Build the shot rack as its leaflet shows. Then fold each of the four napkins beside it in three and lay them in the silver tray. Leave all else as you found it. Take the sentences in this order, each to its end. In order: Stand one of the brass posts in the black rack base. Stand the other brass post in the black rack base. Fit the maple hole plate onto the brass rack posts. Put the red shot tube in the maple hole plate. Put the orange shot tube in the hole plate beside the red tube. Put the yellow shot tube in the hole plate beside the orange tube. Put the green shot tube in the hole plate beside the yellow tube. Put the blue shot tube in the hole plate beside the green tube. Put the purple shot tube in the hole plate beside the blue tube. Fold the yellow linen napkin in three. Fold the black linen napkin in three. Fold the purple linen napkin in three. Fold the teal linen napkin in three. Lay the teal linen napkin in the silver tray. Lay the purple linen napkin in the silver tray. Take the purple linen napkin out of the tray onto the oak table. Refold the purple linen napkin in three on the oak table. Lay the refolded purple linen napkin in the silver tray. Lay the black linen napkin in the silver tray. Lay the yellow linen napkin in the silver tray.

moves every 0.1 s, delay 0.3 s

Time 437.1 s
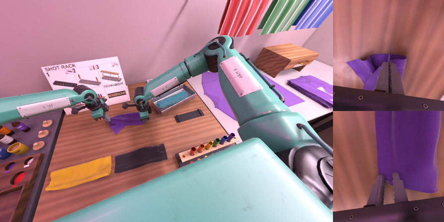C550 R461648354494600501473498596016e545546355 L409641350510599503472500596002e354552276

R501500499500500500497
hold
R501500499500500500497
hold
hold
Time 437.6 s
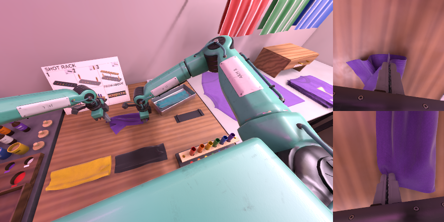C550 R461648354494600501473498596002e545546355 L409641350510599503472500596002e354552276

R501500499500500500505
hold
hold
hold
hold
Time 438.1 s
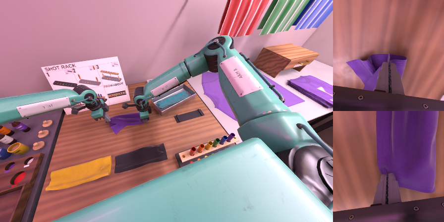C550 R462648354495600501473498596002e545546355 L409641350510599503472500596002e354552276

R501496500 L501495498
R501490501499499500500 L501490497
R500481503 L501483496500499501500
R500475504 L502479495
R500472504500499500500 L502477494500499502500
R501472504 L501476494
R501470505500499500500 L501475493499499501500e499485496
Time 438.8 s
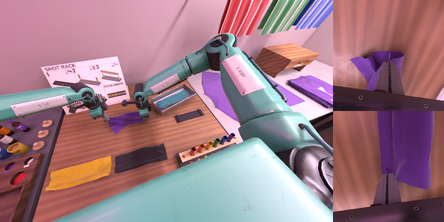C550 R461643355495600500472499596002e546544355 L409636349509600503471500596002e354550275

R500471504499499500500 L502475493499498501500
R500471503499499500500 L502476493
R501471501500499500500 L502476492
R502470500500499500500e504483496 L503475492
R502470498e503484496 L503476492
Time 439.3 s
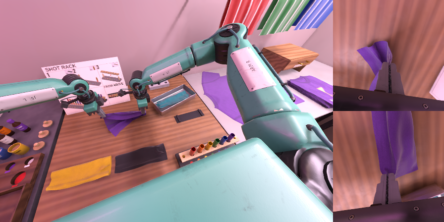C550 R461628358494600498470500595002e550537354 L409624346507600502469500595002e352542272

R502471497 L503477492
R502471496 L503476492
R503471495 L503476491
R503470495 L503476491
R503471494 L503476491
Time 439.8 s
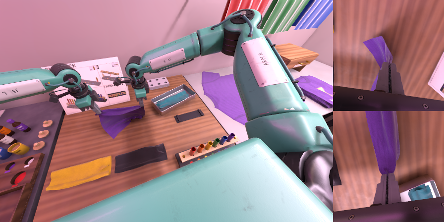C550 R462612357495600498469500595002e553529352 L410611342507600502469500595002e351537268

R503471494 L503476491e501487495
R503472494 L503477492
R503471494 L503476492
R502472494e501486494 L503477492
R502474495 L503479492
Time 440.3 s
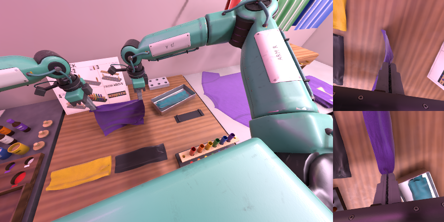C550 R463597355494600498469500595002e557521349 L411598338507600502469500595002e350531263

R502480496 L502483493
R502486497 L502489495
L501494498
hold
hold
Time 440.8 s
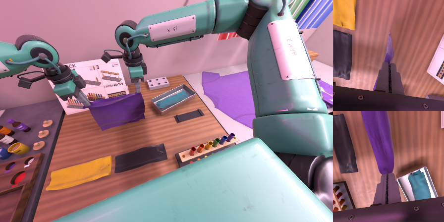C550 R464584352494600498469500595002e559514347 L412588334507600502469500595002e349526260

R501499499
hold
hold
hold
hold
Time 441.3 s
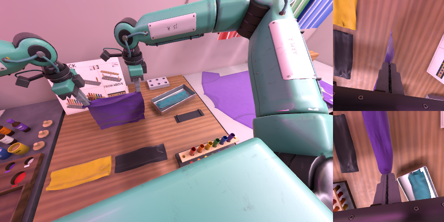C550 R464583352494600498469500595002e559514346 L412587334507600502469500595002e350526260

hold
hold
hold
hold
hold
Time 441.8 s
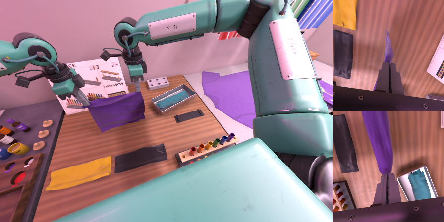C550 R464583352494600498469500595002e559514346 L412587334507600502469500595002e349526260

hold
hold
hold
hold
hold
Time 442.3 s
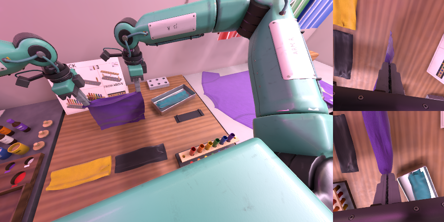C550 R464583352494600498469500595002e559514346 L412587334507600502469500595002e349526260

hold
hold
R502501496 L502501496
R504503492 L504503492
R506505488 L505505487
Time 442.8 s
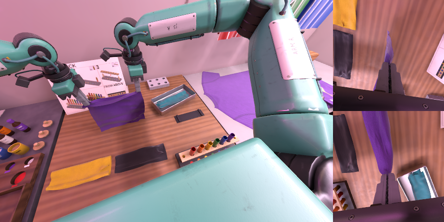C550 R464583352494600498469500595002e559514346 L412587334507600502469500595002e349526260

R506506485 L506506484
R507508482 L507507482
R507509481500499499500 L507508481
R507510481 L507509482
R507510482500500500500 L507510483e498501496
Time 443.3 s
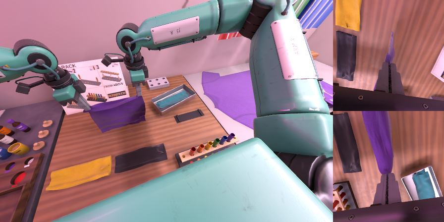C550 R465586347494600498469500595002e560514346 L414590328507600502469500595002e348527258

R505513488 L505514489
R503516495e497505503 L502516497
R499518503e494507504 L499518505
R497518509 L497517510
R496516512 L496516513
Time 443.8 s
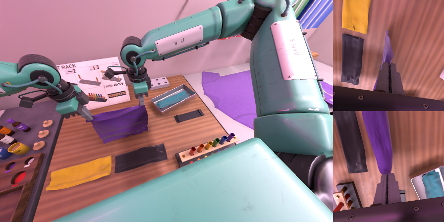C550 R468592339495600498469500595002e561515347 L416597321507600502469500595002e346528255

R496514513 L496514513
R496515513 L496514513
R496515514 L496514513
R496514514 L495514513
R496514513 L496514513
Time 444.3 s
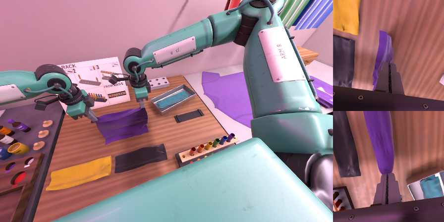C550 R466602345495600498469500595002e558520349 L414606327507600502469500595002e347532259

R496514513 L496514513
R496514513 L496513514
R496514514 L496514514
R496515513 L496514514
R495514513e491510503 L495514513e506505511
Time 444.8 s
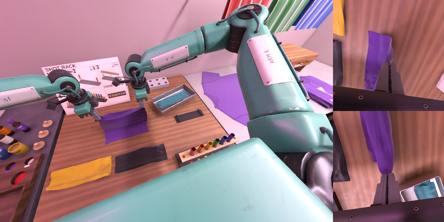C550 R464609352495600498469500595002e555526351 L412613334507600502469500595002e348537264

R495514514e491509502 L495513513
R495513514 L496513514
R496514514 L496513514
R496514514 L495513514
R496513514 L495513514
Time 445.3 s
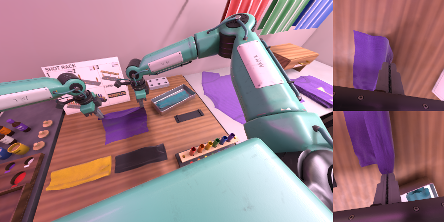C550 R461618361495600498469500595002e551531353 L409622343507600502469500595002e351540269

R495513514 L496513514
R495513515 L495512515
R495513515 L495513515
R495513514 L496513514
R496513513 L496512513
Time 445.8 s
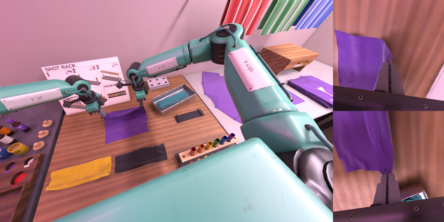C550 R458626369495600498469500595002e547537354 L407630351507600502469500595002e354545274

R496512513 L496511513
R497508510 L497508510
R498505506 L498505506
R500502503 L499501502
R501500500
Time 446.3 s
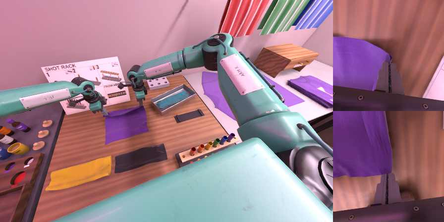C550 R456633377495600498469500595002e543544355 L404637359507600502469500595002e357550279

L501499499
hold
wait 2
R501499496 L502499497
R502500494 L502499495
R504501491 L503500493
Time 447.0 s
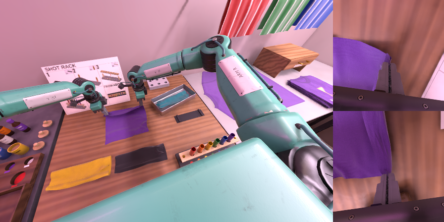C550 R455635378495600498469500595002e542546355 L403638360507600502469500595002e358551280

R505501488 L504500491
R505501487 L504500489
R505502487 L504500489
R506502486 L505501489e500497500
R506503486 L505501489e500497500
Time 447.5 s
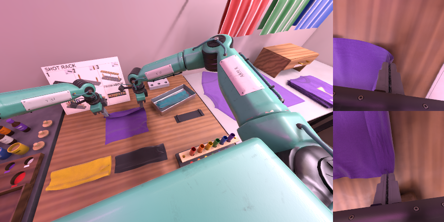C550 R456635374495600498469500595002e543545355 L405639357507600502469500595002e357551279

R506504486 L505501489e499500499
R505505486 L504502489e497503496
R504505487e501501500 L504503489
R505505488 L504504489
R505505487 L504503489
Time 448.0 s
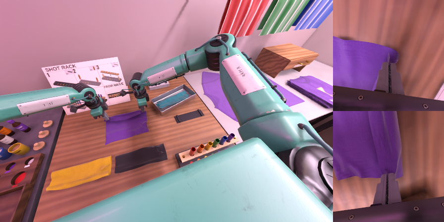C550 R459638367495600499469500595002e545544355 L407640351507600502469500595002e355550277

R505507487 L504504489
R504508489 L504504491
R504508491 L504505492
R503507495 L502505495
R502505498 L501503497
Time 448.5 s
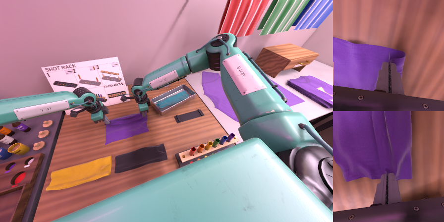C550 R461642360495600499469500595002e546544355 L408642346507600502469500595002e353551275

L501501499
hold
hold
hold
R501499499500500501534 L501498498500500500534
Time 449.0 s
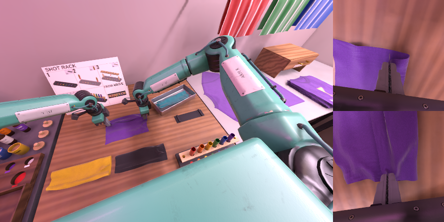C550 R461645359495600498469500595002e546546355 L409645344507600502469500595002e353552274

R501498498
R502497496 L501497497
R502496495 L502495496
R502495496 L502494495
R502494496 L502494496
R502493496 L502494496
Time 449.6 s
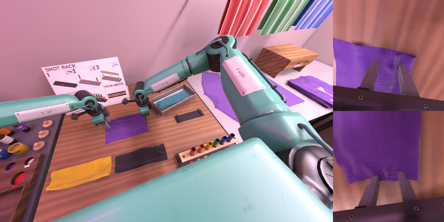C550 R461644358494600498469500595036e547546355 L409644344507600502469500595036e353551274

R501494497 L502495496
R501496497 L502496497
R501497497 L501497498
hold
L501498499
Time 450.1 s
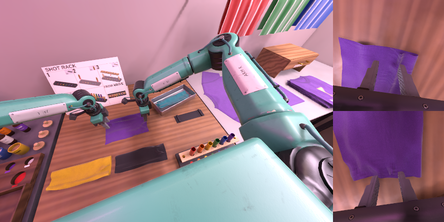C550 R462642356494600499469500595036e548544355 L410642342507600502469500595036e352550272

hold
hold
L501501498498500500500
L500503497496500499500
L499505495494500498500
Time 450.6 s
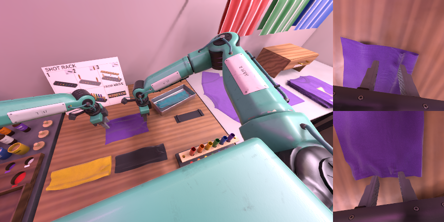C550 R462641356494600498469500595036e548543355 L410641341507600502469500595036e352550272

L498507493492500497500
R501499499 L499508493491500497500
L499508494492500497500
L500509496
L501509497
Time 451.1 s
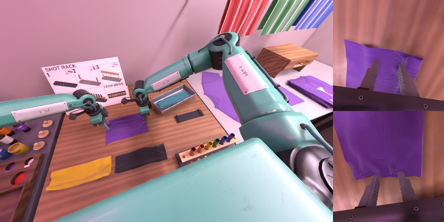C550 R462641356494600498469500595036e548544355 L409643340510599493469509595036e352552273

L501506498
L501504498
L501502498
L501500496
R501500498 L502500493
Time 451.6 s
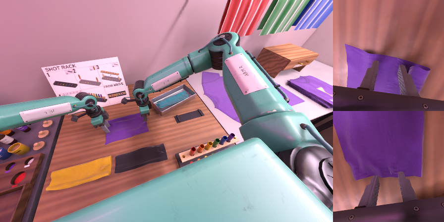C550 R462641356494600498469500595036e548543355 L409648338512598486470517594036e353555275

R501500496 L503500492
R501499496 L502500494
hold
hold
hold
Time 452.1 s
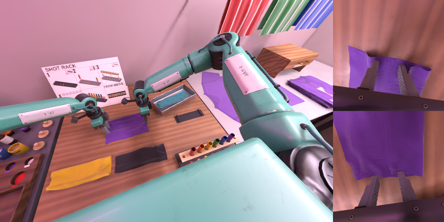C550 R462641355494600498469500595036e548544355 L409648336512598487470517594036e353555274

R502500495e496497499 L501500497
R503500490e496496499 L502500496e501499503
R503500488e499499500 L502498495
R503500488e498501500 L503496494501500501500
R504501488e499501500 L504493492503500501500
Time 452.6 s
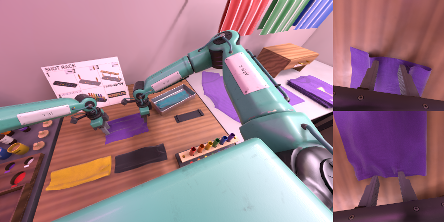C550 R462641353494600498469500595036e548542355 L409648335512598487470516594036e352555273

R503500488501500500500e499500500 L504490490504500502500
R503500488 L505491486505500502500
R503500487 L507494485505500502500
R503500488 L507497484505500502500
R503500488 L507498484505500501500
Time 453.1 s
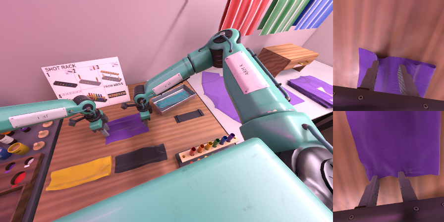C550 R464642347494600499469499595036e548541355 L411646331510599491469512594036e351552271

R503500488 L507498485505500501500
R503500489 L506498486505500502500
R503501492 L505498489
R502500494 L504498492502500501500
R502500496 L503499496
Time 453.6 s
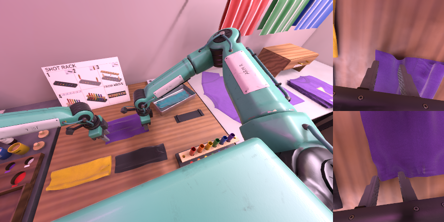C550 R465642341494600499469499595036e547541355 L414644323507600501469501595036e347550265

hold
L501499499
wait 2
R500502499501500500500 L500501499
R500505499 L500503498
R501507499 L500506498
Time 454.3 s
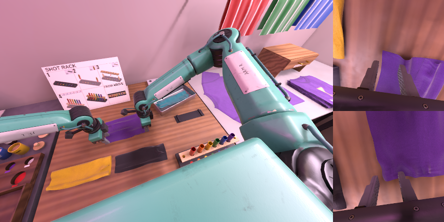C550 R465643339494600499469499595036e547541355 L415644320506600504469498595036e346550263

R501507499 L501507499
R501506499 L501507500
R501506499 L501506500
R500505499 L501505499e502500504
R500504499 L501504499
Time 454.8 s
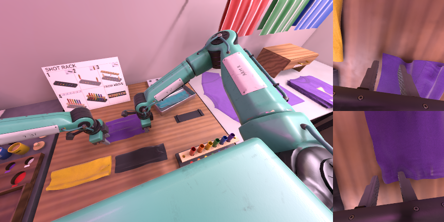C550 R465646339495600500469498595036e546542355 L415647320506600504469498595036e346551264

R501503499 L501503500
R501502499 L501504499
hold
hold
R501500500
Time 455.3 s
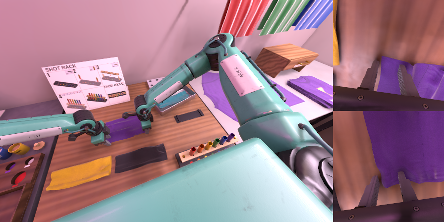C550 R465649339495600500469498595036e545544355 L415650320506600504469498595036e347552265

hold
R501501500
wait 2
R501501499500500500496 L500501499500500500496
hold
R501501500499500500496 L501501499500500500496
hold
R501501499500501500496 L501501499500500500496
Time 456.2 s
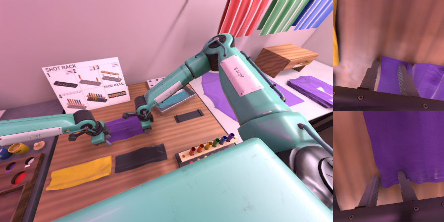C550 R465649339494600500469498595032e545545355 L414650320506600504469498595032e347553265

hold
R501501499500500500496 L501502498499500500496
hold
R501501499499500500496 L501502498500500500496
hold
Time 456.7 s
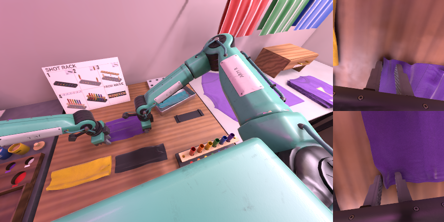C550 R465649339494600500469498595024e545545355 L414650320506600505469497595024e347553265

R501501499500500500496 L501502498499500499496
hold
R501501499500500500497 L501502499499500500497
hold
R501501499500500500497 L501502498500500500497
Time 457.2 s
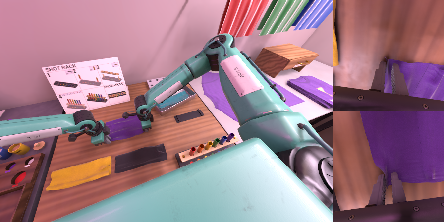C550 R465649339494600500469498595013e545545355 L414650320506600505469497595012e347553265

hold
R501501499500500500497 L500502499500500500497
hold
hold
L501502499500500500505
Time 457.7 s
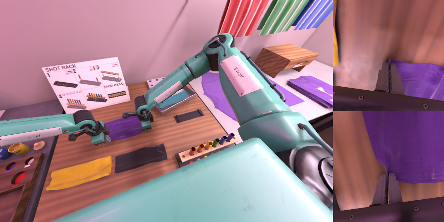C550 R465649339494600500469498595004e545545355 L415650320506600504469497595002e347553265

hold
R501501499499500500505
hold
hold
hold
